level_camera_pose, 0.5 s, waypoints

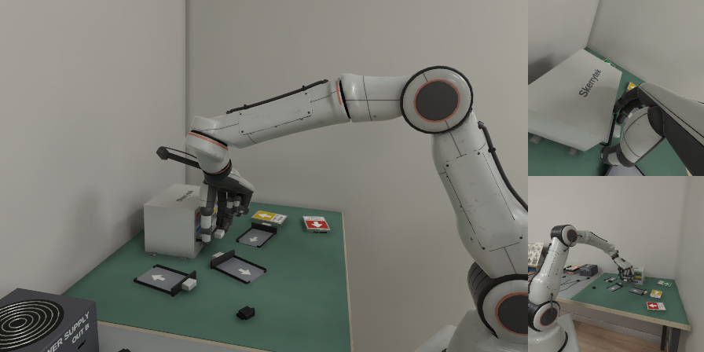R -100 388 873, -7 100 2, 30 0 95, 74, tips 20 13 177, 34 118 178, 9 97 178, -14 60 81, -31 58 73. Base. Camera 1251, 2 27 96, 100 -6 0
R475597468493600502530500595074t500500500i500500500m500500500r500500500l500500500 B500500500

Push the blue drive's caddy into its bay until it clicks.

R477597468489599503530501595090t501499500i500506500m500524500r500498509l501496509
